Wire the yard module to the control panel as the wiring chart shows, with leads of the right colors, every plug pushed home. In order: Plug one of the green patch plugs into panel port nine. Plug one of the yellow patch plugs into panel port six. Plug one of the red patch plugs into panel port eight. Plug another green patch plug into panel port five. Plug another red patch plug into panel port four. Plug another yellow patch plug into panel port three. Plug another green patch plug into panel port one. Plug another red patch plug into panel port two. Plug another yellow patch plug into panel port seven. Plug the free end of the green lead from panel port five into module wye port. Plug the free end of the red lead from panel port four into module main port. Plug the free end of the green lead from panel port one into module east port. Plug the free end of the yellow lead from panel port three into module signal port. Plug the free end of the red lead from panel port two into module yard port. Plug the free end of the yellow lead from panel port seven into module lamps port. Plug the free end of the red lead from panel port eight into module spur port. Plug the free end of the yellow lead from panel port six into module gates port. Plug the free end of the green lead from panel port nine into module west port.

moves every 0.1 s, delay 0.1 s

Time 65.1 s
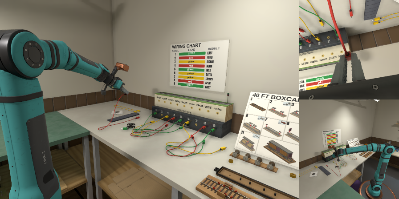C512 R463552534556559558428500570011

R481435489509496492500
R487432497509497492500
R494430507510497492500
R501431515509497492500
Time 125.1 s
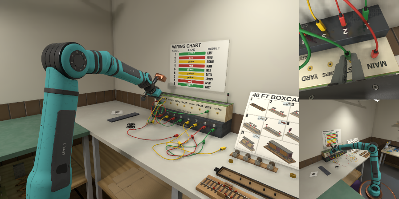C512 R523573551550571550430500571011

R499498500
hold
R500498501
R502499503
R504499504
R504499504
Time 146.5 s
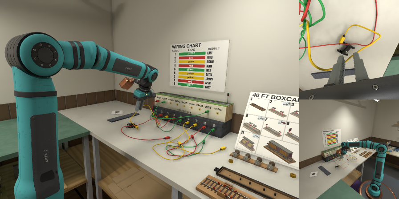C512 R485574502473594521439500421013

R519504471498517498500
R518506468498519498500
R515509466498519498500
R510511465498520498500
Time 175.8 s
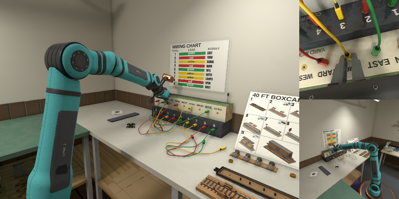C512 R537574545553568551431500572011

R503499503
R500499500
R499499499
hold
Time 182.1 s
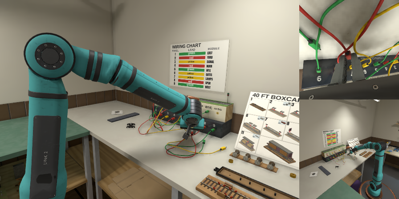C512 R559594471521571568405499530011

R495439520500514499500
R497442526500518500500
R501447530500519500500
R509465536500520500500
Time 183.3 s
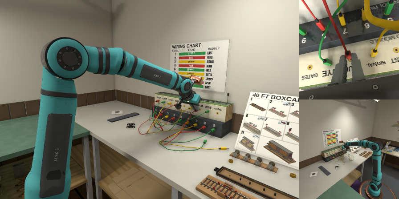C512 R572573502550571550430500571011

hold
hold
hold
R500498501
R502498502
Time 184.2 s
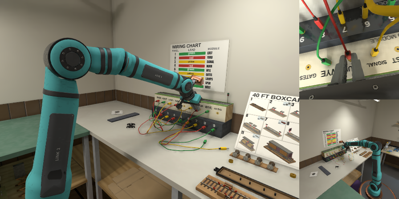C512 R573573503550571550430500571011

R504498504500500500500
R504498505
R504499505
R505499505
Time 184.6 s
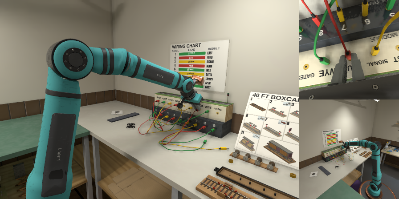C512 R575573504550571549430500571011

R506499506
R505499505
R503499503
R501499501
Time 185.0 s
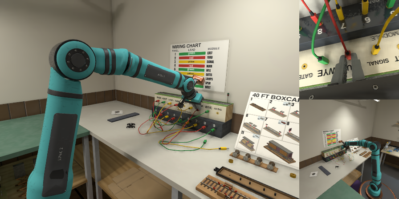C512 R576573505549572549430500571011

R500499501
hold
hold
R499498499500500500500
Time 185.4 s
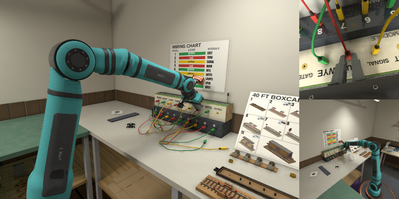C512 R576573505550571549430500571011

hold
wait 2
R499498499500500500514
R499498499500500500510
hold
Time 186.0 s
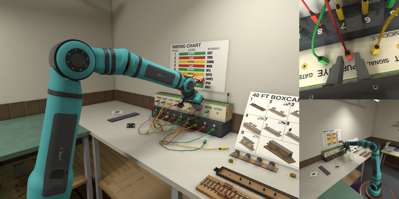C512 R576573505550572549430500571025

hold
hold
R496494496501500499500
R493489490
R493489478500503499500
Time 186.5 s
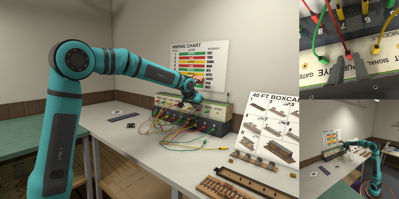C512 R575572505550571549430500571021

R497493467500507500504
R504503455500511500500
R510511447500514500500
R513517442500516500500
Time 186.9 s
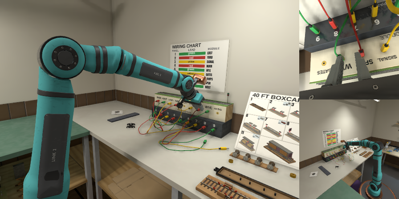C512 R575571492554571545436500577025

R514519441500517500500
R514519440500517500500
R514518440499517499500
R514519439499517499500
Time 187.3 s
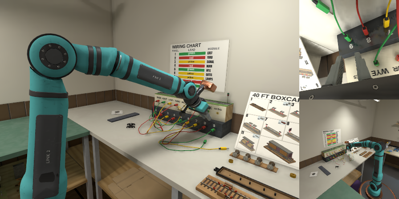C512 R580578471562571533453499589025

R513520440499517500500
R512524445500517500500
R510528453499516500500
R506528466499513499500
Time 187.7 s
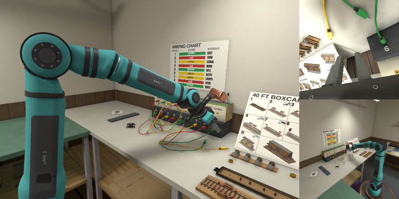C512 R585587451568571520473499596025

R504521478499510499500
R501512489
hold
hold
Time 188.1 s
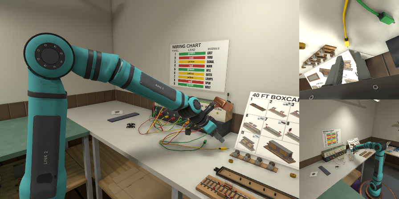C512 R587594443570571512483500599025

R499499499
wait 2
R501504500
R504510500500499500500
R508517501500498500500
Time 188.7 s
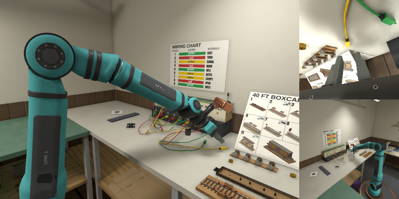C512 R587595443570571512483500599025

R510520501500498500500
R509519501500498500500
R507515500
R504509500
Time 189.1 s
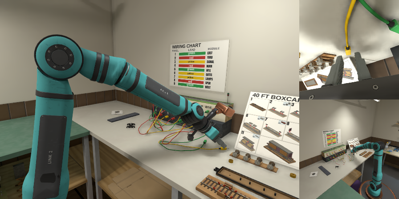C512 R590602444569571513481500598025

hold
hold
hold
R499498499501499500475
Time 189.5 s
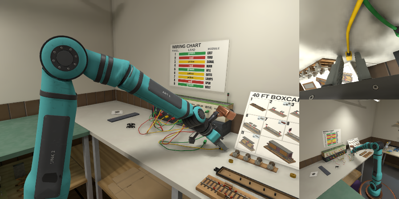C512 R592604444569571513481500598025

hold
hold
hold
hold
hold
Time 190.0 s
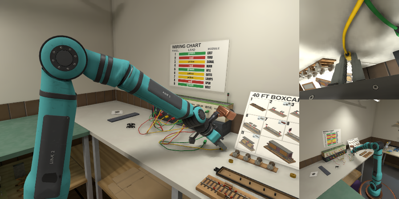C512 R592604444569571514480500598011

R493492504500497500500
R488483509500493500500
R487470515500488500500
R491462519500485500500
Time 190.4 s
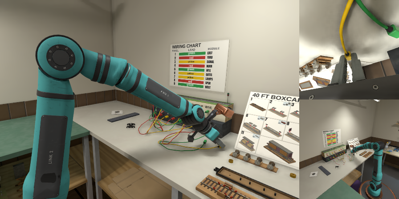C512 R589601446568571518475500597011

R496457527500481500500
R499455536500479500500
R501458546501478500500
R501463553501478500500
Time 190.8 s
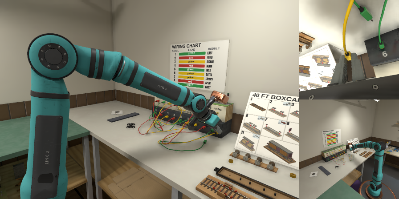C512 R588586456562571532454501589011

R502468556501479500500
R504471555501480500500
R507479544501486500500
R509487530501492500500
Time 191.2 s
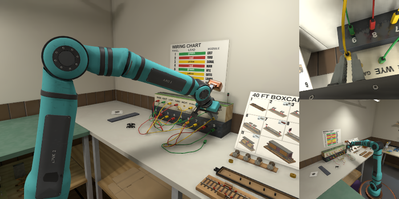C512 R590575476552571547433500574011

R506494516
R503497506
hold
hold
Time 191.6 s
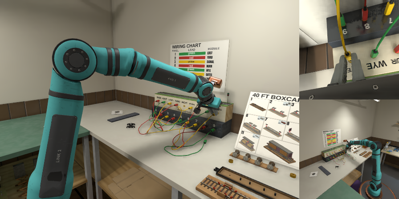C512 R592573482550571550430500571011

hold
R499499500
R500499501500500499500
R502499503501500498500
R503499504
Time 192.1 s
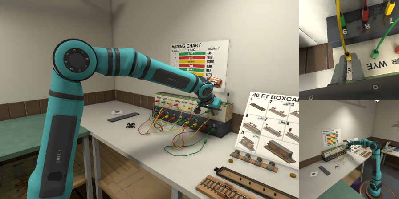C512 R592574482550571550430500571011

R504498504
R504498504
R504498504
R504498505
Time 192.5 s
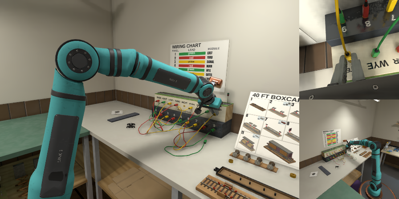C512 R594574484551570550430500571011

R505499505
R505499505
R505499505
R505499506
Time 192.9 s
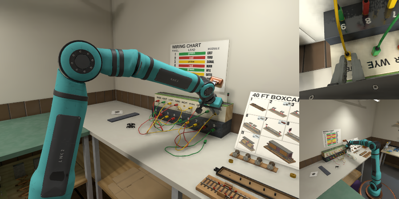C512 R595573485551570550430500571011

R505499506
R503499503
R501499501
R500499500
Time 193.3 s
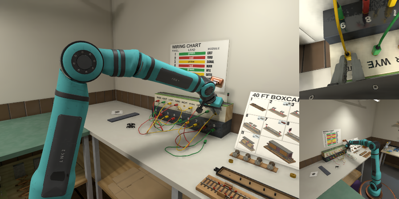C512 R596573486551571550430500571011

hold
hold
R499498499
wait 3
R499498499500500500514
